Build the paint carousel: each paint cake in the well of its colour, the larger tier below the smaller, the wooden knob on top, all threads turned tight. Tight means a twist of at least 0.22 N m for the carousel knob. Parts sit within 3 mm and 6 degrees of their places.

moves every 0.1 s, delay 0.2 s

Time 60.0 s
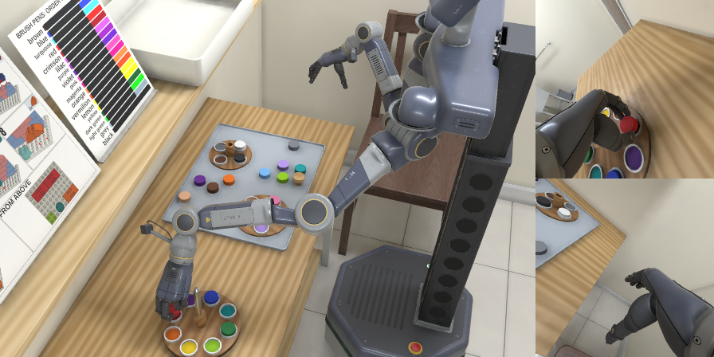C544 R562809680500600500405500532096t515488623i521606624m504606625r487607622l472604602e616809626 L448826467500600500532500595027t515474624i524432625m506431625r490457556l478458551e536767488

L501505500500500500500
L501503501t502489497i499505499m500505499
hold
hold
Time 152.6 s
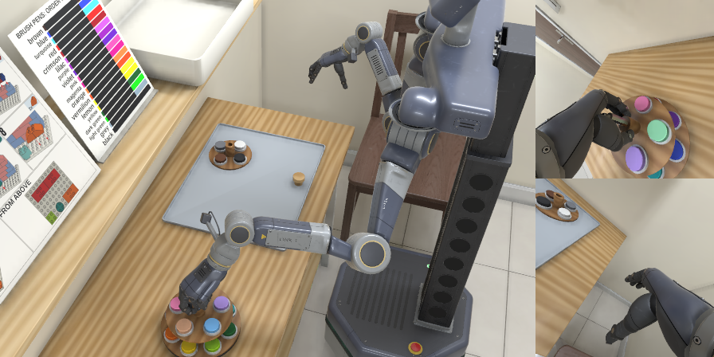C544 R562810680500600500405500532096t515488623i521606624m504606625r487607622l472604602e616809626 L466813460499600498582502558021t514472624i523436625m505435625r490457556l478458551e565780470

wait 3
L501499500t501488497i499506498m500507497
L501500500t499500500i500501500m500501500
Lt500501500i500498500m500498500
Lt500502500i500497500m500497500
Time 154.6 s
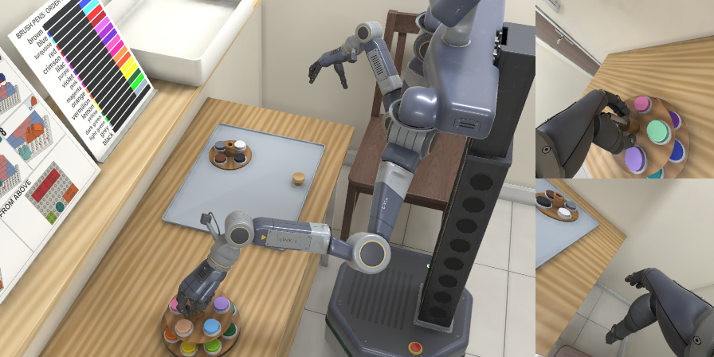C544 R562810680500600500405500532096t515488623i521606624m504606625r487607622l472604602e616809626 L465814460499600498582502558038t515480624i524427625m506427625r490460565l478460558e565780471

L501461501501512499500
L503452503500516500500l500500501e499478486
L507449508500517500500e500478486
L514461519500518500500e504488490
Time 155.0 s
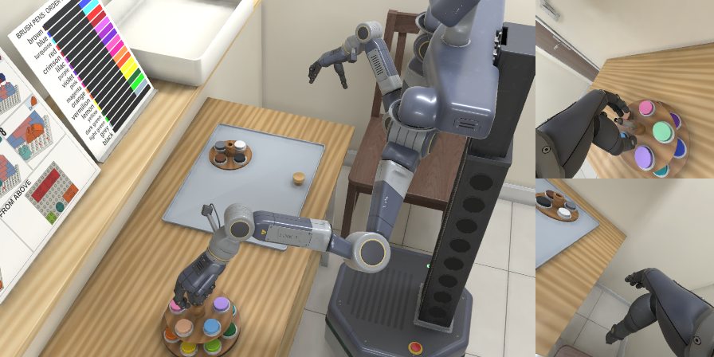C544 R562810680500600500405500532096t515488623i521606624m504606625r487607622l472604602e616809626 L466801460500600500588500547046t515484624i524423625m506423625r490460566l479461559e564773466

L521481532500518500500e512503496
L526500540501518500500e517514501
L526514542501518500500e519520505
L523520543500518500500
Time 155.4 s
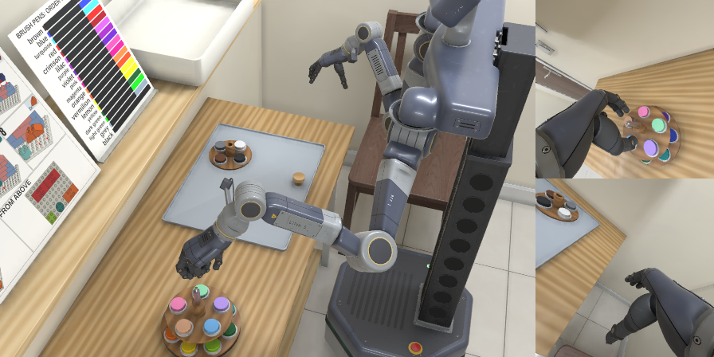C544 R562809680500600500405500532096t515488623i521606624m504606625r487607622l472604602e616809626 L472788471499600499598501522046t515484624i524423625m506423625r490460566l478461560e568773464

L519520546500518500500
L514517548501518499500
L509514550501518499500e499509508
L505512551500518500500e494505507
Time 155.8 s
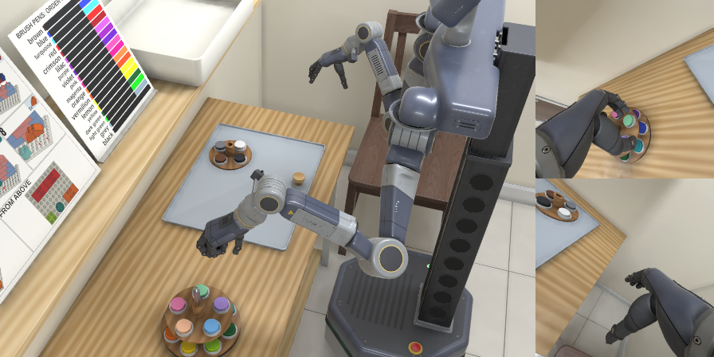C544 R562809680500600500405500532096t515488623i521606624m504606625r487607622l472604602e616809626 L481795487499600499600501497046t515484624i524423625m506423625r490460566l478461560e574780467

L502509551500518500500e488504508
L500508552500518500500e483502508
L499507552500518500500e480499509
L498506552500518500500e477498510
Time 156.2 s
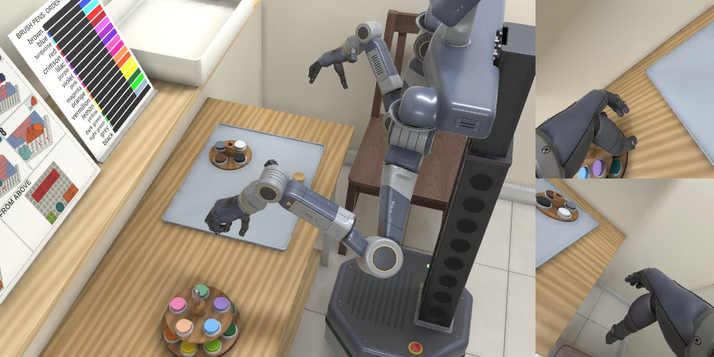C544 R562810680500600500405500532096t515488623i521606624m504606625r487607622l472604602e616809626 L484801513500600500594500467046t515484624i524423625m506423625r490460566l478461560e569783472

L497506551501518500500e476497511
L498506552501518500500
L498506551500518500500
L498506551500518500500
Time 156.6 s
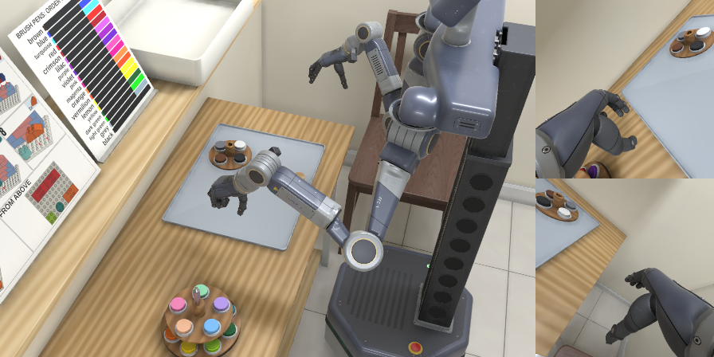C544 R562810680500600500405500532096t515488623i521606624m504606625r487607622l472604602e616809626 L483804533500600500583500444046t515484624i524423625m506423625r490460566l478461560e562782475

L498506552501517501500
L497506552501517501500e472492522
L498506551500518500500e471489524
L498506551500518500500e472490528
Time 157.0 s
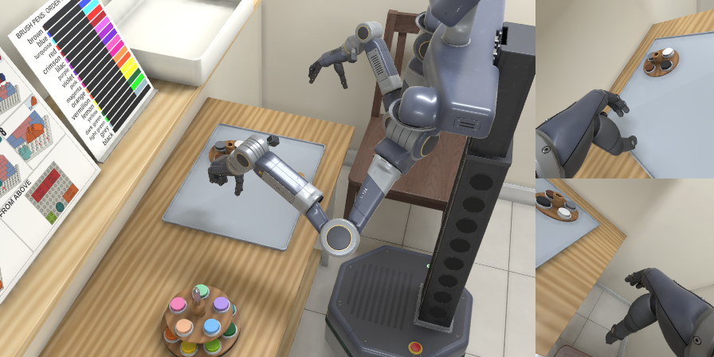C544 R562810680500600500405500532096t515488623i521606624m504606625r487607622l472604602e616809626 L482807559500600500562500422046t515484624i524423625m506423625r490460566l478461560e546779486

L498506552501518501500e474491532
L497506551501518501500e475490536
L497506551500518500500e477489540
L498507551500517500500e479488544
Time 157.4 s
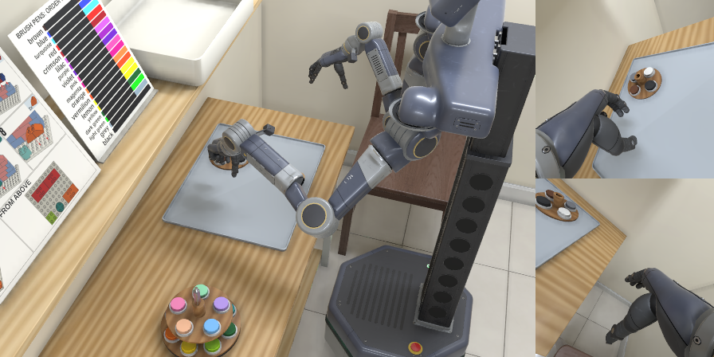C544 R562810680500600500405500532096t515488623i521606624m504606625r487607622l472604602e616809626 L481810579500600500541500409046t515484624i524423625m506423625r490460566l478461560e537776496

L498507551501517501500
L498508550501518501500
L498511548500517500500
L498512538500513500500
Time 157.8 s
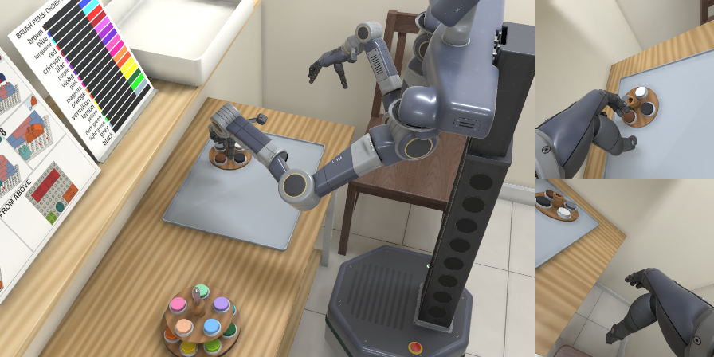C544 R562810680500600500405500532096t515488623i521606624m504606625r487607622l472604602e616809626 L480814602500600500515500401046t515484624i524423625m506423625r490460566l478461560e528770516

L500513523501508501500
L500511510501504501500
L500507502
L501503499
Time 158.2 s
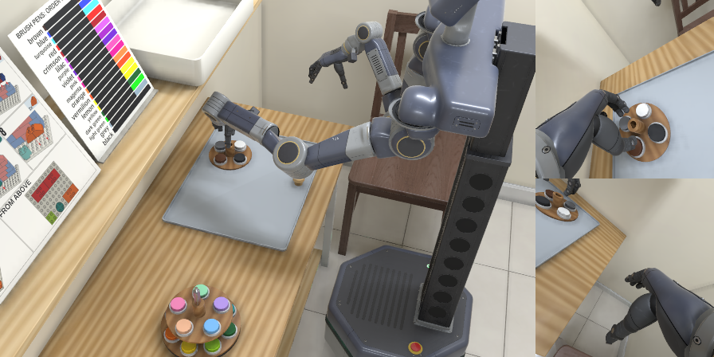C544 R562810681500600500405500532096t515488623i521606624m504606625r487607622l472604602e616809626 L479819620500600500494500400046t515484624i524423625m506423625r490460566l478461560e527766537

hold
hold
hold
hold
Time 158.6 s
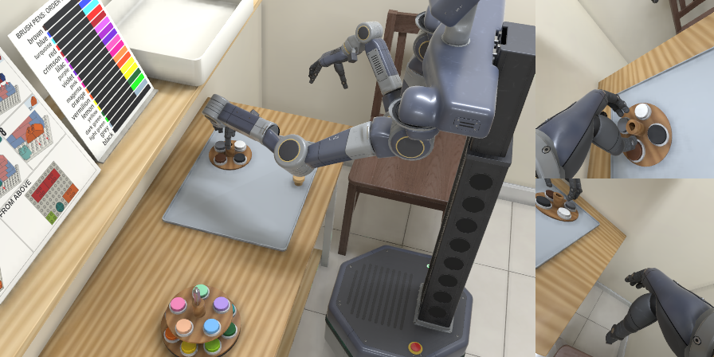C544 R562810680500600500405500532096t515488623i521606624m504606625r487607622l472604602e616809626 L479821620500600500493500400046t515484624i524423625m506423625r490460566l478461560e527766539

hold
L501499498
L501499497
hold
L501499499
hold
L501500499t500496500i500504500m500505500
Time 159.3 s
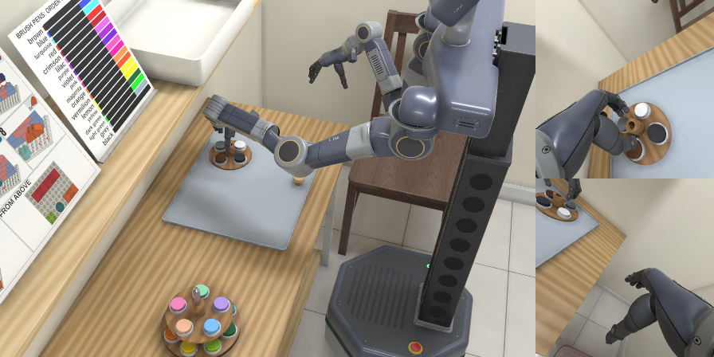C544 R562810680500600500405500532096t515488623i521606624m504606625r487607622l472604602e616809626 L479821620500600500493500400046t515484624i524423625m506423625r490460566l478461560e527766538

L502508499t500488500i500512500m500512500
L502515498m500512500
L502513498t500489500i500511500
L501508499t500498500i500502500
L501504499t501497499i500502499m500503499
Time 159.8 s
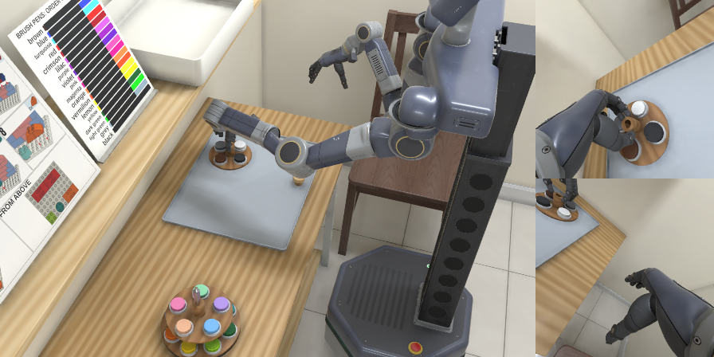C544 R562810680500600500405500532096t515488623i521606624m504606625r487607622l472604602e616809626 L479826619500600500493500400025t515474624i524434626m506434626r490460566l478461560e528768539

Lt502487496i499506498m500507497r500499498l501500498
Lt503477492i498510496m499511495r500500497
Lt503477492i498511496m499511495r500500497l501500497
Lt503476492i498512496m499512495r500500497
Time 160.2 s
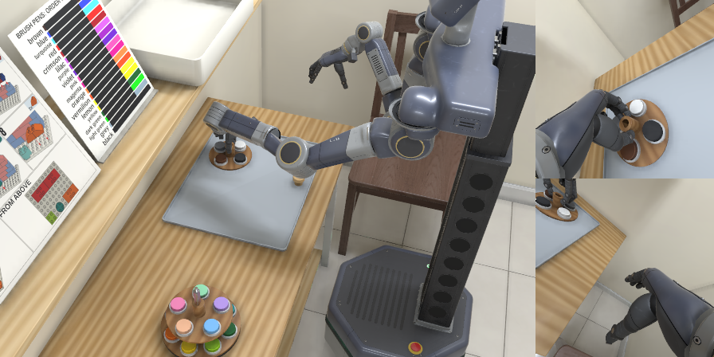C544 R562810680500600500405500532096t515488623i521606624m504606625r487607622l472604602e616809626 L479827619500600500493500400023t515473624i524435625m507435625r490460565l479460559e528768539

L501498499i498512497r500500497l500500498
L501491499500498500500r500500497l500500498
L501481498500496500500r500500497l500500498e495494490
L500471494500491500500
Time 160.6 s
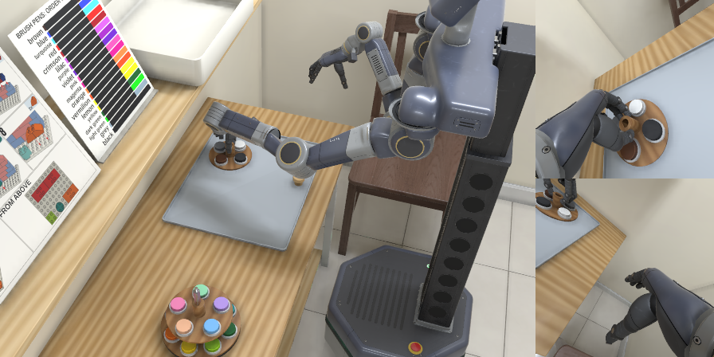C544 R562810681500600500405500532096t515488623i521606624m504606625r487607622l472604602e616809626 L479827619500600500493500400021t515472624i524435625m505436625r490460561l479460556e528768539

L500465488500485500500t502477492r500499497l500499498
L501465481500482500500
L500468475500482500500
L499474469500481500500t501477492r500499499l500499498
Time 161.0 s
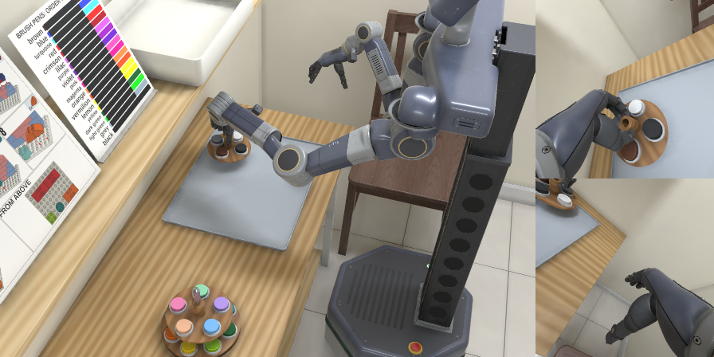C544 R562810681500600500405500532096t515488623i521606624m504606625r487607622l472604602e616809626 L479814616500600500510500401021t516472624i523435625m505436625r490460558l478460553e526767530

L499480465500481500500e504500465
L499485463500481500500e506501466
L499488462500482500500m500511496r499499499e508502468
L498491461500482499500e510504471
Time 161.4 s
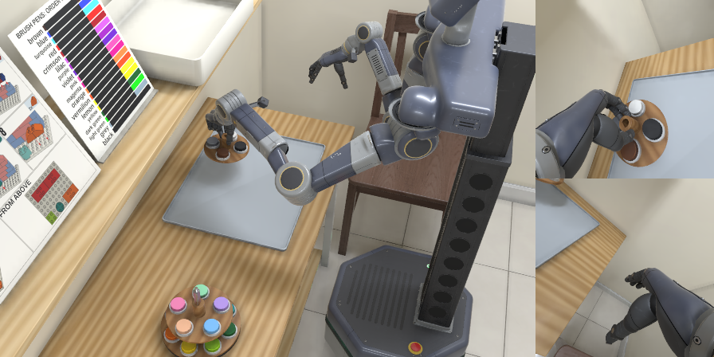C544 R562810680500600500405500532096t515488623i521606624m504606625r487607622l472604602e616809626 L478804600499600500542500409021t515472624i523435625m505436625r490459557l478459551e527767510

L498492460500481499500e511504473
L498491461500481500500e512503475
L499491461500482500500e512503477
L499491461500482500500e512502479
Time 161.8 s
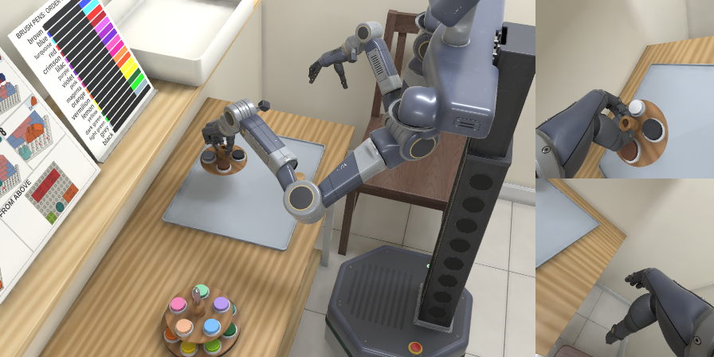C544 R562810680500600500405500532096t515488623i521606624m504606625r487607622l472604602e616809626 L476801584500600500563500423021t515472624i523435625m505436625r490458556l478458551e531769500

L498492461499481500500e512502481
L498492461499481500500e511501483
L498492461500482499500e511501483
L498491461500482500500e511501485
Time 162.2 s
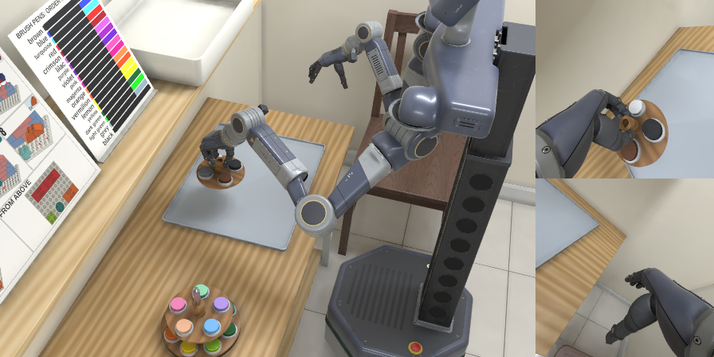C544 R562810680500600500405500532096t515488623i521606624m504606625r487607622l472604602e616809626 L475797567499600500583501444021t515472624i523435625m505436625r490458556l478458551e537770490

L498491461500481500500e511500486
L499491461500481500500
L499491461499482500500t500477493i498513496r500499499
L499492461499482500500
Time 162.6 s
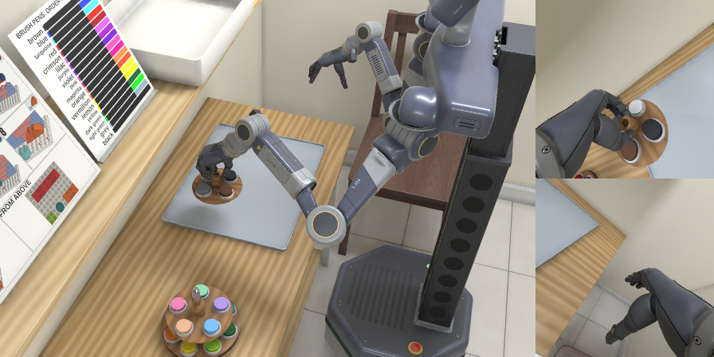C544 R562810680500600500405500532096t515488623i521606624m504606625r487607622l472604602e616809626 L473794549500600501595500470021t515472624i523435625m505436625r490458556l478458551e542771483

L498492461500481500500e508497490
L498491461500481500500e507495490
L498491461499482500500e505495491
L499491461499482500500e505496492
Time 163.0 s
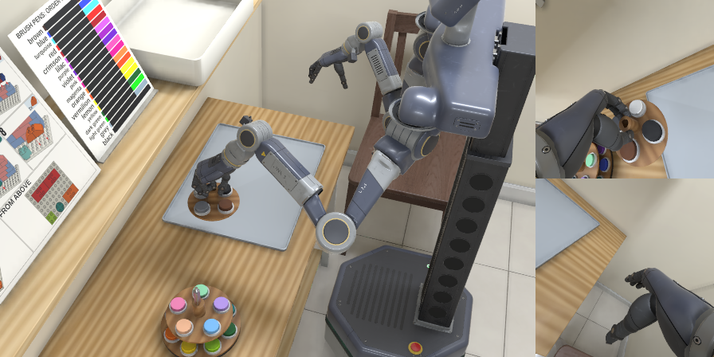C544 R562810680500600500405500532096t515488623i521606624m504606625r487607622l472604602e616809626 L472790529500600501600500502021t513472624i523436625m505435625r490457556l478458551e548770476

L499491461500481500500t502478493i499511497e504496494
L498491461500481500500e503495494
L498492461499482500500e502494494
L499491462499482500500e502493494
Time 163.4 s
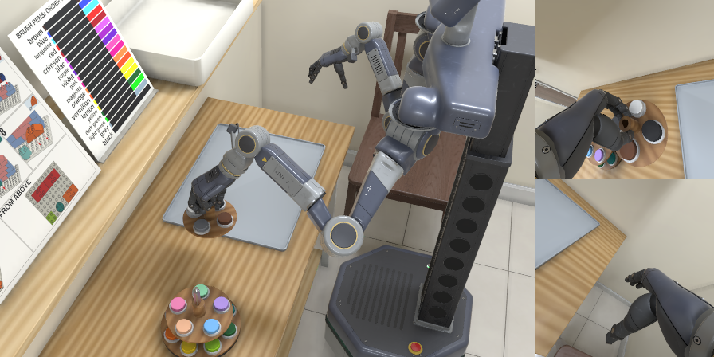C544 R562810680500600500405500532096t515488623i521606624m504606625r487607622l472604602e616809626 L470788514500600500596500527021t513472624i524436625m505435625r490457556l478458551e550770474

L499491462500481500500t503479493m501511496e501492495
L499491462500481500500t503480493e500492496
L498491461500482500500m500510496e499492496
L498491461500482500500e498491496
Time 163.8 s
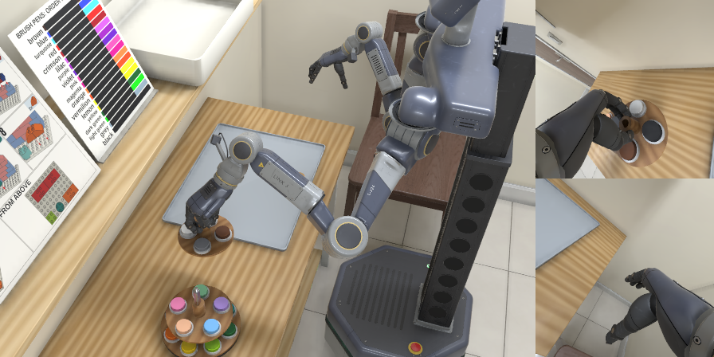C544 R562809680500600500405500532096t515488623i521606624m504606625r487607622l472604602e616809626 L469784497500600500585500553021t514472624i524436625m506435625r490457556l478458551e551767471

L499491461499481500500e497490497
L499491461499481500500e496490498
L499493462500482500500e496490498
L498496463500482500500e495489499
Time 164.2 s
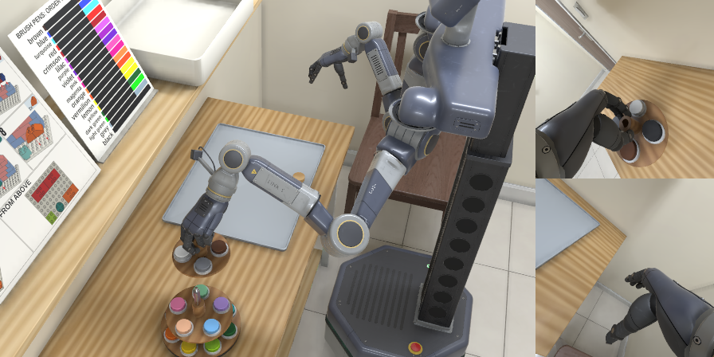C544 R562809680500600500405500532096t515488623i521606624m504606625r487607622l472604602e616809626 L467781479500600500566500575021t514472624i524436625m506435625r490457556l478458551e551763469

L498498465499483500500
L500502474499488500500t503479493i497511496m500511496
L501506485499494501500
L501506494
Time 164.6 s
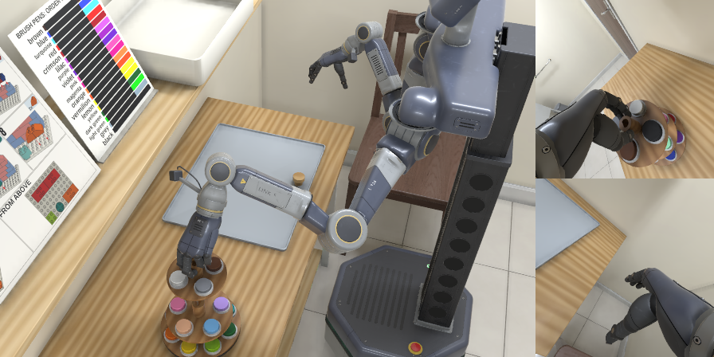C544 R562809680500600500405500532096t515488623i521606624m504606625r487607622l472604602e616809626 L466781462500600500543500590021t514472624i524436625m506435626r490457556l478458551e549759469

L501504499
Lt502477492i499512496m500511495
L501499501500500500500
hold
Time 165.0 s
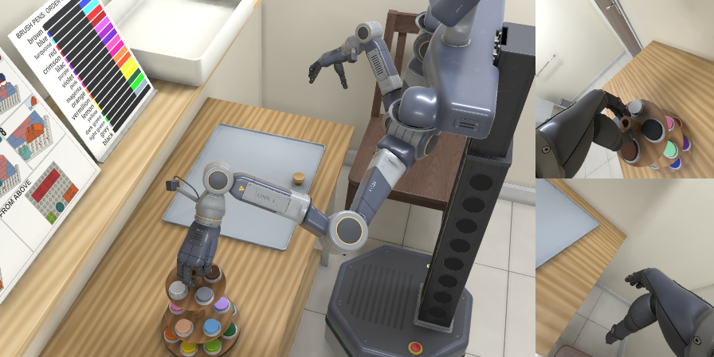C544 R562810680500600500405500532096t515488623i521606624m504606625r487607622l472604602e616809626 L466784460500600500541500591021t515472624i523435625m506435626r490457556l478458551e549760469

hold
hold
hold
L502497502
L502497503
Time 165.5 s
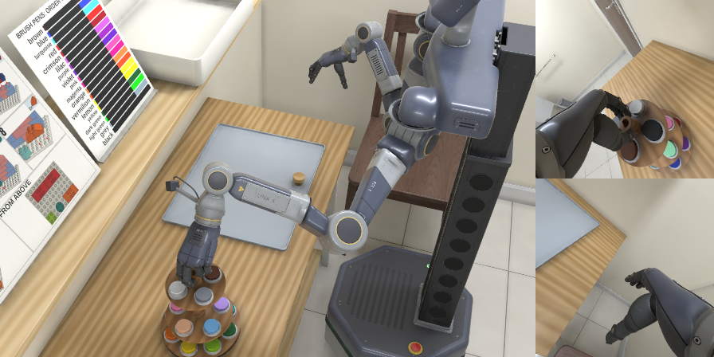C544 R562810680500600500405500532096t515488623i521606624m504606625r487607622l472604602e616809626 L466784460500600500541500591021t515472624i524436625m507435625r490457556l478458551e549760469

hold
hold
hold
hold
hold
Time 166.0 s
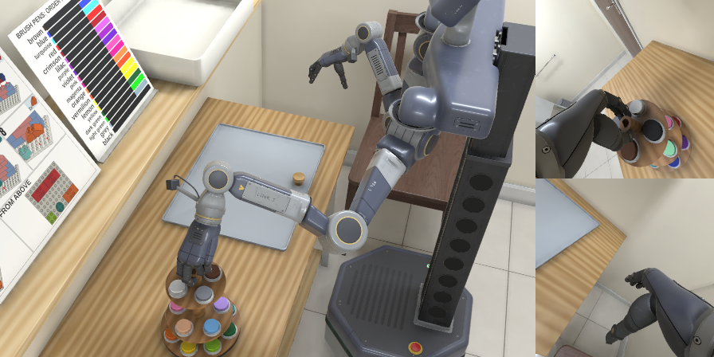C544 R562810680500600500405500532096t515488623i521606624m504606625r487607622l472604602e616809626 L466783460500600500541500591021t515472624i524436625m507435625r490457556l478458551e549760469

hold
L502499500500501500500
L502499500499503501500
L502499500499504501500
L502500500499503501500
L502503501499502501500
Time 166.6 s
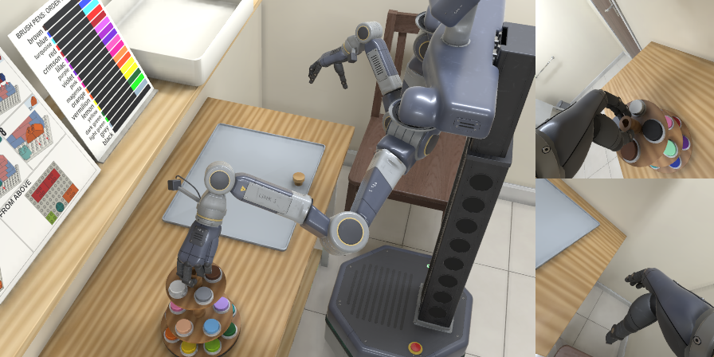C544 R562810680500600500405500532096t515488623i521606624m504606625r487607622l472604602e616809626 L466784460499600499544501590021t515472624i524436625m507435625r490457556l478458551e550761468

L502505501
L501506501
L501507501
L502506501
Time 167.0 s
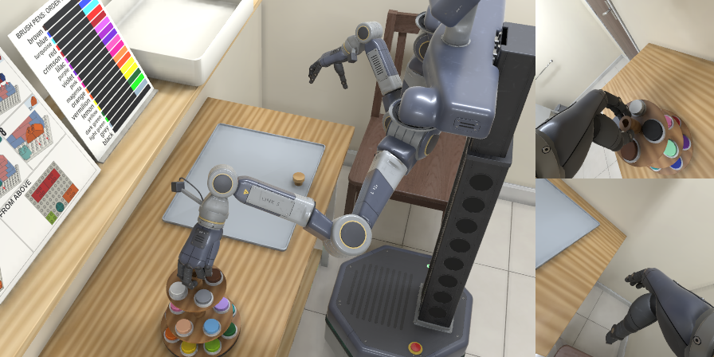C544 R562810680500600500405500532096t515488623i521606624m504606625r487607622l472604602e616809626 L466786460498600498546502589021t515472624i524436625m507435625r490457556l478458551e552762468

L502504500
L502502500t503477493i497512496
L501502500
L501502501
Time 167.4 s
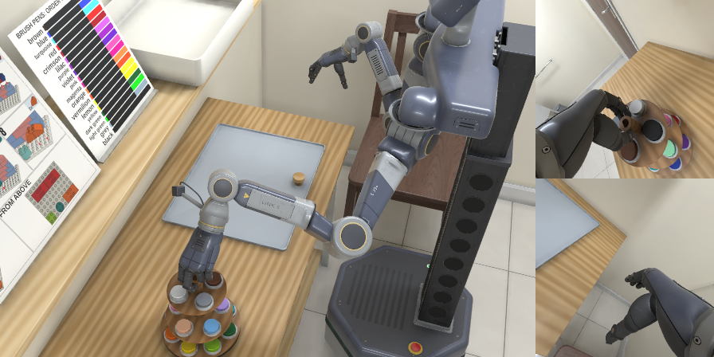C544 R562810680500600500405500532096t515488623i521606624m504606625r487607622l472604602e616809626 L466789460499600498546502589021t515472624i524436625m507436625r490457556l478458551e552764468

L501502501
L502502501
hold
Lt502478492m499510496
